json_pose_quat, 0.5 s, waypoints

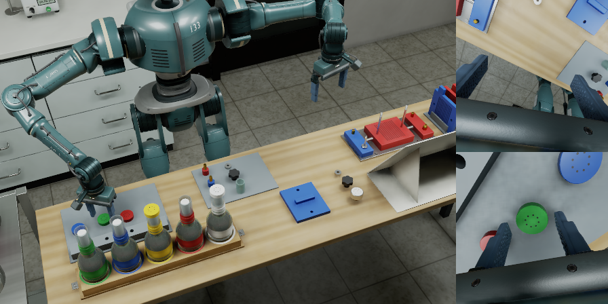R 375 -366 839, 1 0 -100, -55 -83 -1, 58. L 371 420 1119, 1 0 -100, 29 -96 1, 110. Base. Camera 1576 -302 2169, -69 22 -69, 33 94 -3
{"right": {"position": [0.375, -0.366, 0.839], "rotation": [0.003, -0.957, 0.289, -0.002], "gripper": 0.058}, "left": {"position": [0.371, 0.420, 1.119], "rotation": [0.002, 0.989, 0.148, 0.004], "gripper": 0.110}, "base": [0.000, 0.000, 0.000]}

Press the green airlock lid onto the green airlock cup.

{"right": {"position": [0.374, -0.365, 0.821]}}
